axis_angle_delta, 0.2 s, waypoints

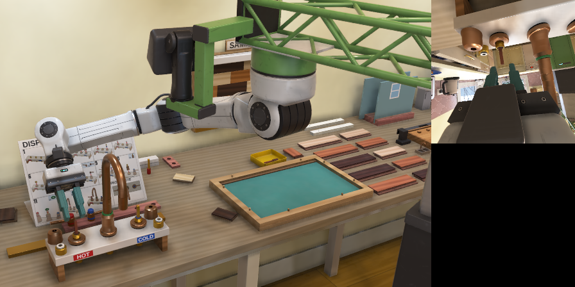R 697 312 947, -72 25 -65, -32 -95 -1, 27. Base. Camera -320 948 1670, 60 -68 -41, -74 -67 3

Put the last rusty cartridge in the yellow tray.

position: 0.0 -0.1 -1.7; rotation: -0.17 0.81 0.57 0.9; gripper: 2.3
base: 0.0 0.0 0.0
